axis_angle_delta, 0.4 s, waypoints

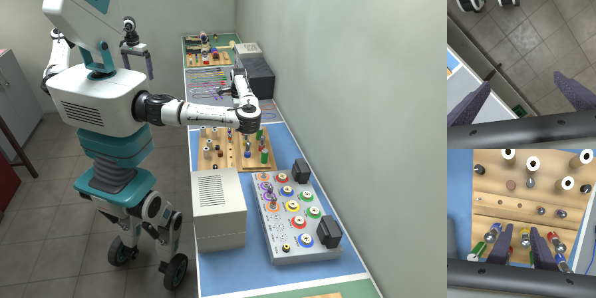R 393 -412 155, -1 0 -100, 91 42 -1, 34. L 480 176 283, 0 0 -100, 0 100 0, 128. Base. Camera -626 -763 916, 71 29 -64, 38 -93 -1

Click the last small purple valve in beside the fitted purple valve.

right position: 7.0 6.1 -2.2; rotation: -0.03 -0.47 -0.88 1.5
left position: 0.0 0.0 0.0; rotation: -0.77 0.61 0.20 0.1
base: 0.0 0.0 0.0
